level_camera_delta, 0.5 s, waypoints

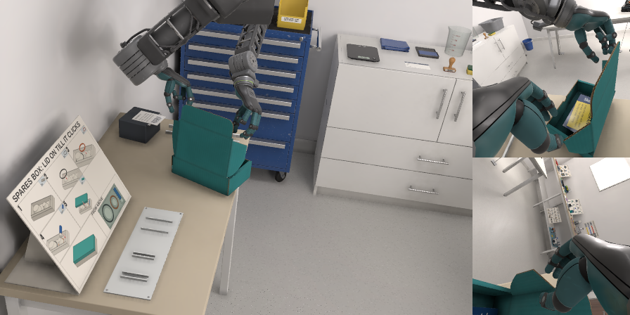R 83 812 1488, -35 85 -39, 60 -12 -79, 32, tips 15 23 124, 24 70 125, 6 70 126, -10 40 66. L -119 814 1617, 7 93 -36, -93 -7 -37, 30, tips 15 -24 124, 23 -69 126, 6 -70 126, -10 -40 66. Base. Camera 1017, 4 52 85, 100 -9 0

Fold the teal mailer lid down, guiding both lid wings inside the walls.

R513489483514522485501t500500500i500500500m500500500r500500500 L501491487499514504501t500501500i500500500m500500500r500500500 B500500500
